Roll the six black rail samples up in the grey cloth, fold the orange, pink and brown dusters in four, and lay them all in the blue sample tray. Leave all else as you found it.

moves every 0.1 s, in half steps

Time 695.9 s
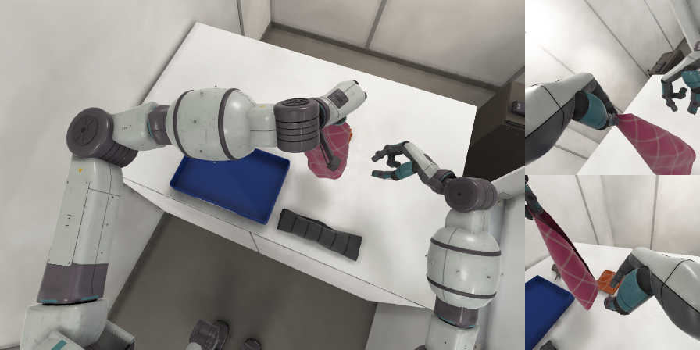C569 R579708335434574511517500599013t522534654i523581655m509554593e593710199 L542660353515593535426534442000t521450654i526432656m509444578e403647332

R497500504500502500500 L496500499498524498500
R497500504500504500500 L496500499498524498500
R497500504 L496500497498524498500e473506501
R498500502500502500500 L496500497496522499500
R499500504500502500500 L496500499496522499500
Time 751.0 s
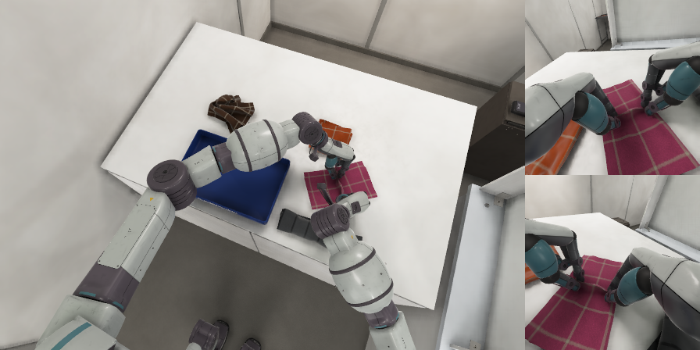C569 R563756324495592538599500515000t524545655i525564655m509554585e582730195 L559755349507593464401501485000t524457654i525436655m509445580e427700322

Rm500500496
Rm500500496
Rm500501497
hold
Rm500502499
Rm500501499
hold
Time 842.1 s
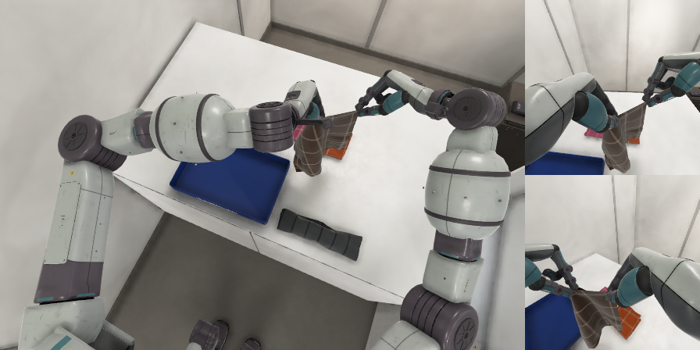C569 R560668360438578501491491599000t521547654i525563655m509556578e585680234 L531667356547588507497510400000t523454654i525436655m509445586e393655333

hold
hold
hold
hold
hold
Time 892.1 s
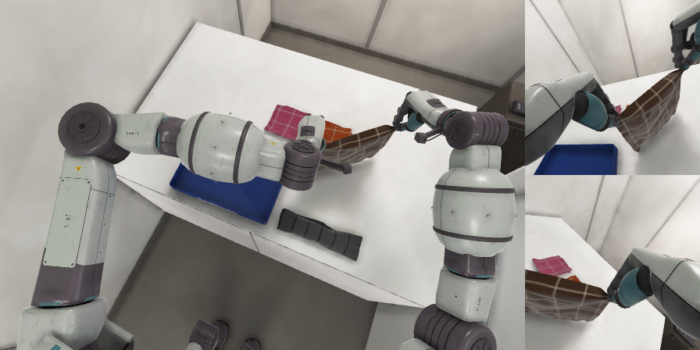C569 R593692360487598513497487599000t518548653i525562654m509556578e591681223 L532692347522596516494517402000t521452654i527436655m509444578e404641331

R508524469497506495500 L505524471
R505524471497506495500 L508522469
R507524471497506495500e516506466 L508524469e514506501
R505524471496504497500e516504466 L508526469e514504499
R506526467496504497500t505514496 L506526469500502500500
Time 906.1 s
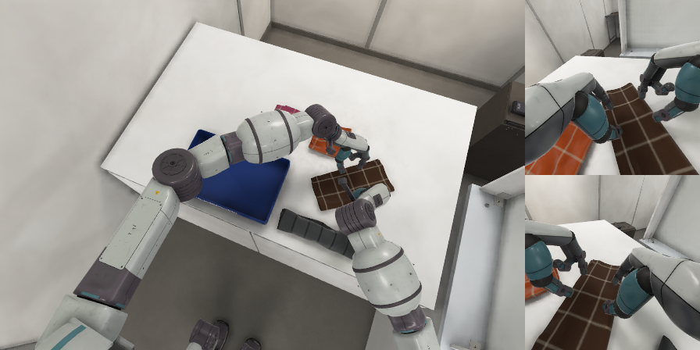C569 R576746326491592537597500523026t521526653i522590655m509554593e591718192 L570746351509593464403500477026t521474653i522410655m509446593e435686324

R498500500
L498500500500500500500
L500502500
R500508500 L500508500
R500516498 L500514500
R501526496 L498524502
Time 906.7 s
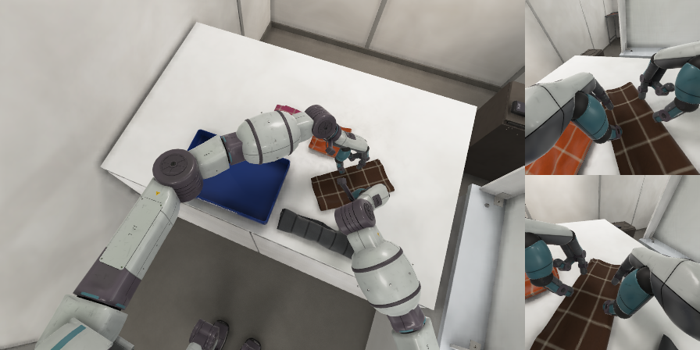C569 R575747326491593537597500523026t521526653i522590655m509554593e590718192 L569747351509593464403500477026t521474653i522410655m509446593e435687323

R499530496500502498500e499504494 L498530502500500498500
R499532496 L498532502
R499530496500500498500 L498530502
R501524496 L500522502
R500516498 L500518498
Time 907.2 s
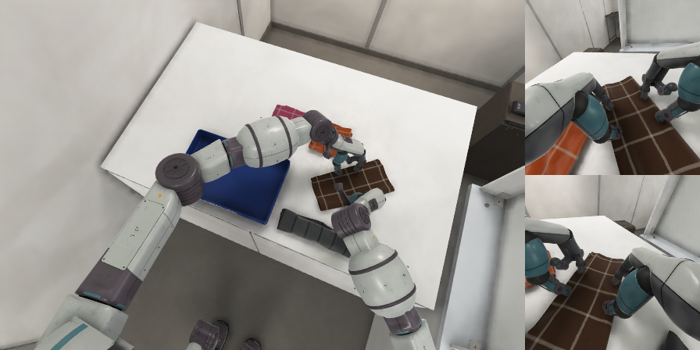C569 R575755325492593537597499523026t521526653i522590655m509554593e590720190 L569754352509593464403501477026t521474653i522410655m509446593e435691322

R502512500 L500512498
R500514500 L500512500
R500512500 L500516500t500501500
R502514502 L502518500
R502514502
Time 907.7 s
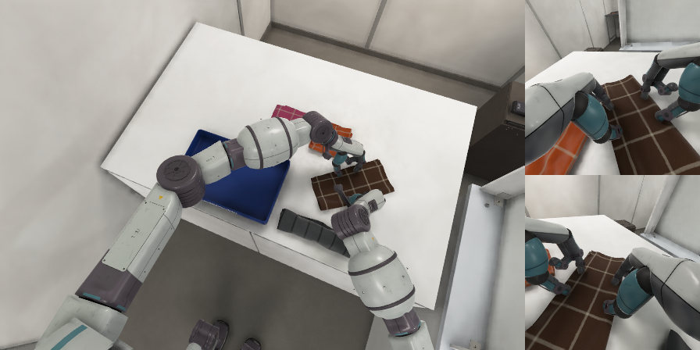C569 R575756325492593537597499523025t522526653i522590655m509554593e590721190 L569755352509593464403501477025t522473653i522410655m509446593e436692322

Rt499499500
Lt499502501
hold
Rt499501500i500498500 Lt499500500i500502500
Rt499504500i501495500 Lt499496500i500505500
hold
Ri500495500 Li500505500
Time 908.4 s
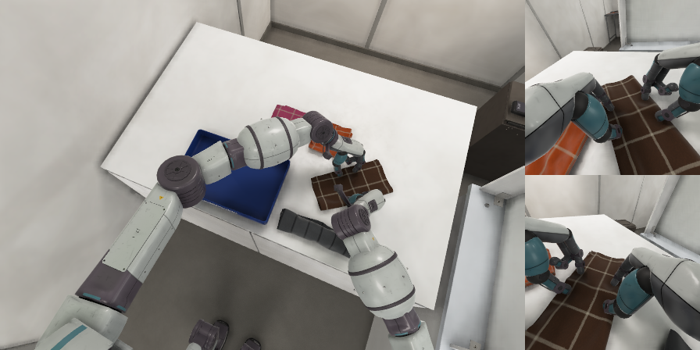C569 R575756324492593537597500523022t522528653i523586655m509554593e590721190 L569755352509593464403500477022t523472653i522414655m509446593e436692322

Rt499504500i500495500 Lt499496500i501505500
Lt499495500i501505500
Rt499504500i500495500 Li501505500
Rt499505500i500495500 Lt498495500i500505500
Ri501495500 Lt498495500i500505500
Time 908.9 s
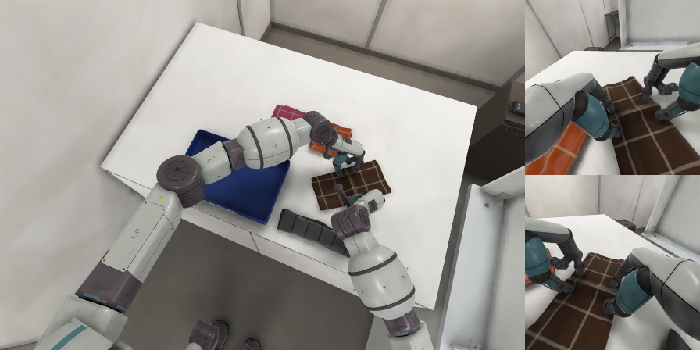C569 R575756324491593537597500523018t522528654i523579655m509554593e590721190 L569755352509593464403500477016t523469654i523421655m509446593e436692322

Rt499506500i501495500 Lt498494500i500505500
Rt499507500i501495500 Lt498494499i501505500
Ri500495500 Lt498493499i501505500
Rt499508499i500495500 Lt498493499i501505500
Rt499509499i500495500 Li500505500
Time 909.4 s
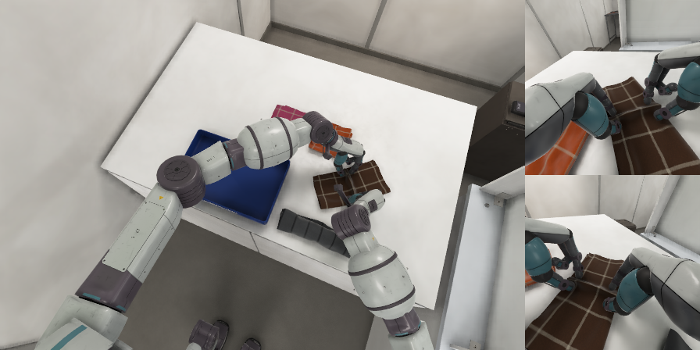C569 R575756324491593537597500523011t523532654i524572655m509554593e590721190 L569755352509593464403501477006t524463653i524428655m509446593e436692322

Rt499509499i501495500 L502516500i500505500
Rt499508499i501495500 Lt497496500i500505500
Rt498508499i501495500 L502516500t497496500i501506500
Rt498508499i500495499 Lt497495500i501506499
Ri501494499 Lt497497500i501506499
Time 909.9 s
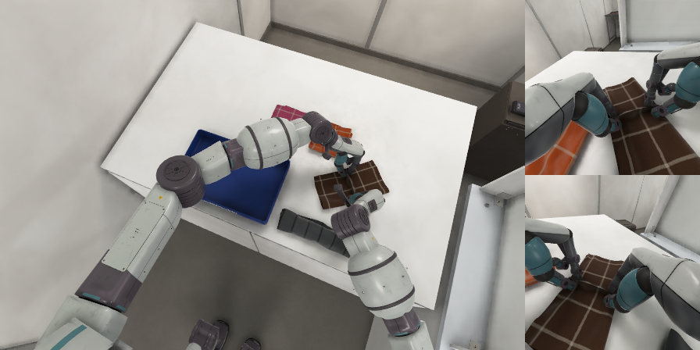C569 R575756325492592537597500523001t524538654i525565655m509554593e589721190 L569755352509593464403501477000t524460654i525435655m509446593e436692322

Rt498507500 Lt498494498i501506498m500500499
Rt498507499 Lt498483495i502515495m500500497
Rt498508499 Lt500474490i505524489m500501496
Rt498510499 Lt500471489i505527487m500501496
Lt500469489i505527487m500500496
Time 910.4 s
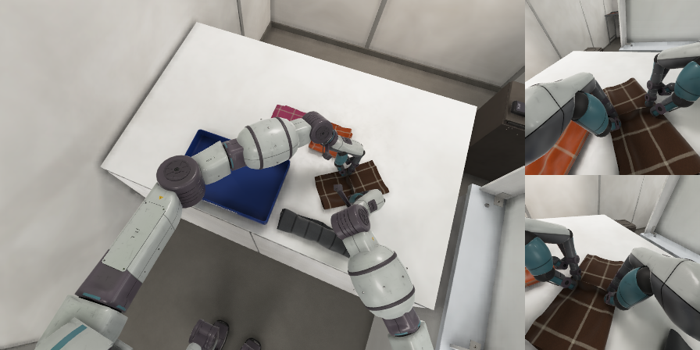C569 R575756325492592537597500523000t524542655i526563655m509554593e589721190 L569755352509593464403501477000t525458653i525438654m509447589e436692322

Rt498510499 Lm500500496
Rt498511498 Lm500500496
Lm500500496
Rt499517495i502489496m500500499 Lt500470488i505528486m500500496
Rt500527490i503478491m500500496 Lm500500496
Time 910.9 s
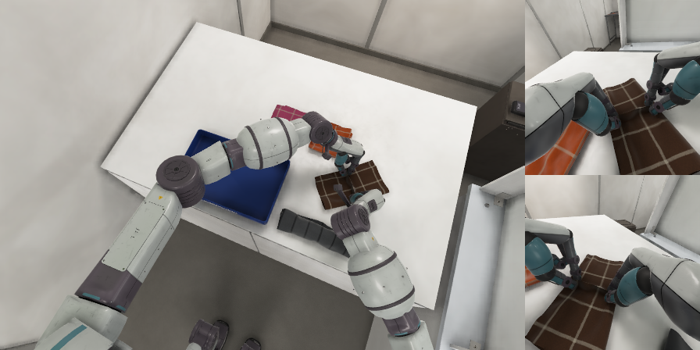C569 R575756325492592537597499523000t524545655i526565655m509554592e589721190 L569755352509593464403501477000t525457654i526438655m509446583e436692322

Rt501535486i505470486 Lm500500497
Rt501534486m500500496 Lm500499497
Rm500500496
Rm500500496 Lm500498498
Rm500500496
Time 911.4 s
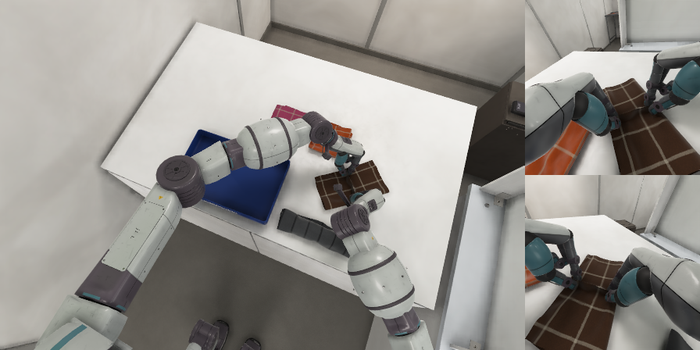C569 R575756325492592537597499523000t523546655i525564655m509554585e589721190 L569755352509593464403501477000t525457653i526437655m509445579e436692322

Rm500500496
Rm500500496
Rm500500496
Rm500501497
Rm500501498
hold
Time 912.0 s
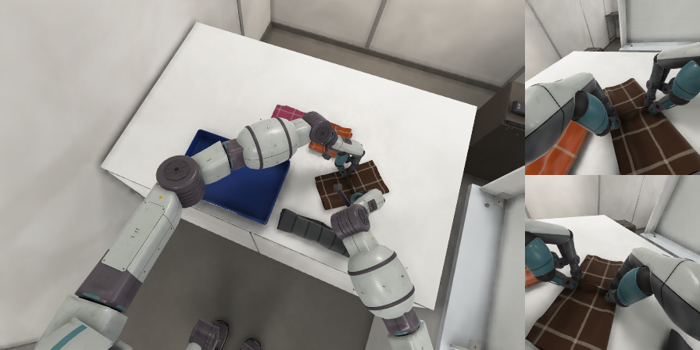C569 R575756325492592537597499523000t523546655i525564655m509555579e589721190 L569755352509593464403501477000t525457653i526437655m509444578e436692322

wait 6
R506512501t502532487i505472487 L504512501t500472489i505527487
R506508501t502530488i505474488 L504508501t500473490i505526488
R504500501t501529489i504475489 L504502501t500474491i505525489
R504492501498500500500 L502494500t500475491i505524489
R502486500t502528489 L500486500e497484508
R500480500t501521493i503482493m500501499 L500480500500500500500t499477492i504521491
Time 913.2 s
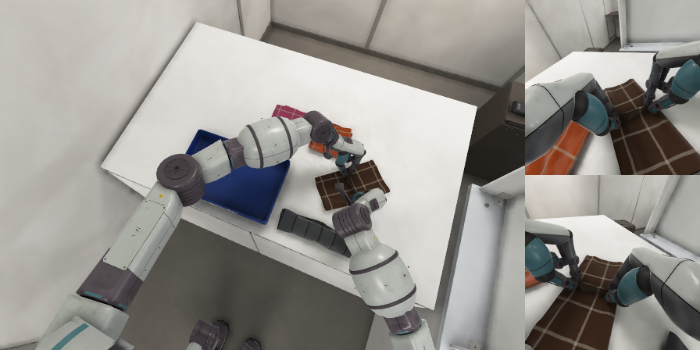C569 R576754325492593536597500523000t523546655i526565655m509555579e590720190 L569754352509593464403501477000t524457654i525437655m509444578e435691322

R498480500t500515495i501488496 L500478500t499484496i503514495
R500478500 L500480500t498487497i502512496
R500476500e508484503 L500476502
R502470500 L498470500
R502464500500498502500 L498464500500498502500
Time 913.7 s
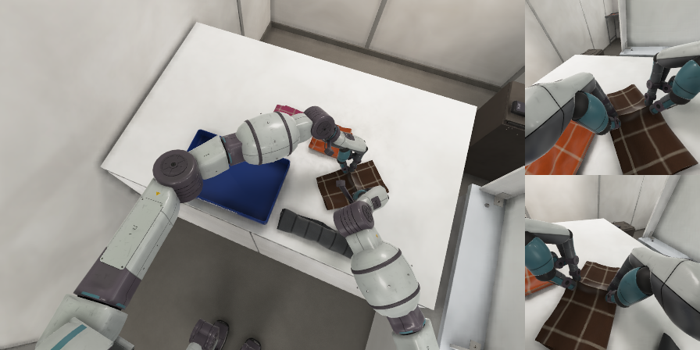C569 R576748325492593537597499523000t522545655i525565655m509556578e591718191 L569748352509593464403501477000t524457654i525437654m509444578e434687324

R500462500 L498464498
R500460500500498500500 L500462500500498500500
R502462500500498500500 L498462500500498500500
R502458500500494500500 L496458499500496500500
R502454502500492500500e511476504 L494456499500494500500e482468511
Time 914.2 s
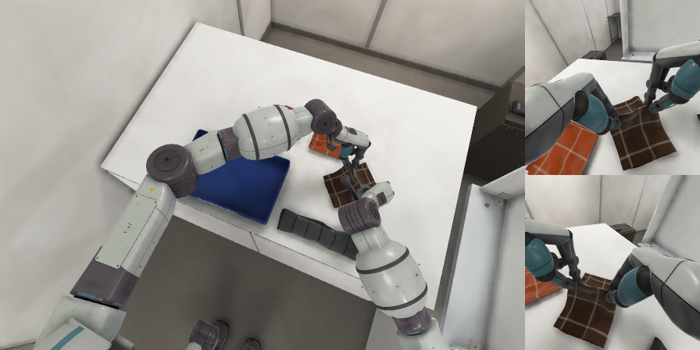C569 R576738325490593536597500526000t522545655i525565655m509556578e592714192 L569738352510593464403500474000t524457654i525437654m509444578e432682326

R502452502500492500500e511474504 L494452501500492500500
R499452504500490500500e511476504 L492452501498490500500
R501454506500488500500e509478504 L488454500498488500500
R502454509500484500500 L483456503500484500500
R502454513500480500500 L483454505500480500500
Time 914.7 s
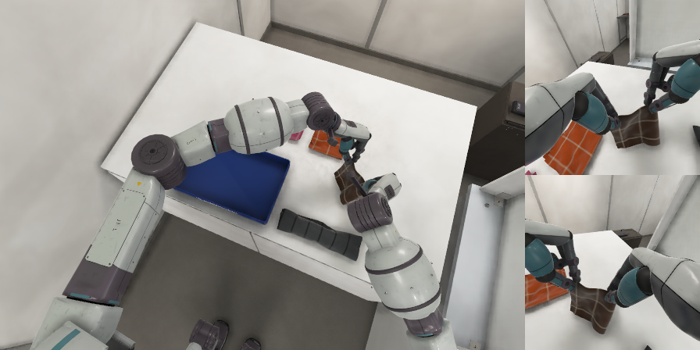C569 R576726326487593535594500535000t522545655i525565655m509556578e595708193 L566726352513593465406500465000t524457654i525437654m509444578e425673329

R500456512500480500500 L481456503500480500500t499485496
R500464510500482500500 L483464503500482500500t499483495i503515495
R501474506500486500500 L487474504500488500500t499485495i502513495
R501486504 L494488501500494500500t499483495i502515495
Lt499487496i501512495
